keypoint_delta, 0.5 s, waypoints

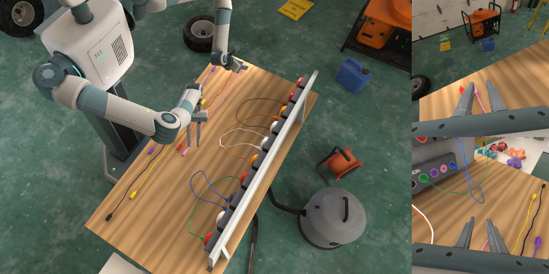R -82 1342 661, -3 71 -70, -100 0 4, 32. L 189 1362 1163, 56 71 43, 61 -1 -79, 32. Base. Camera 1446, -2 89 46, 100 2 0

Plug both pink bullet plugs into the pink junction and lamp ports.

R476551509457500494461499519 L493531512492501516484501509 B500500500
